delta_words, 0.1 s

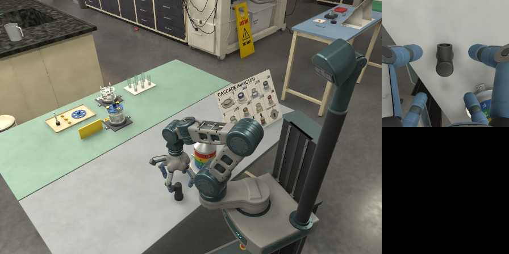R -77 948 877, 0 100 0, 44 0 90, 97, tips 0 -58 157, 58 0 157, 0 58 157, -58 0 157. Base. Camera 1063, -1 61 80, 100 2 0

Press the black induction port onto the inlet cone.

R left 1 down 29 near 1 tipaway 0 close 23t500512500i488500500m500488500r512500500
